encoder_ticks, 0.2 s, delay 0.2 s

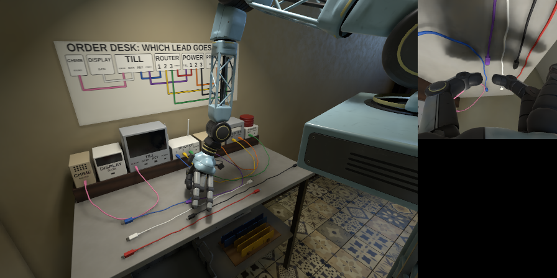R joints 4 64 8 118 -69 -23 -91, 593 162 858, 12 48 -87, -94 35 6, 17, tips 0 -21 158, 30 125 157, 0 19 160, -30 125 156. Torso joints 734. Base. Camera 67 530 1366, 68 -62 -40, -68 -73 -2
2094,2772,2139,3389,1262,1787,1012,17,0,-21,158,30,125,157,0,19,160,-30,125,156,734,0,0,2048

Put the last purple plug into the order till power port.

2074,2821,2116,3365,1322,1757,968,17,0,-21,158,30,125,157,0,19,160,-30,125,156,735,0,0,2048
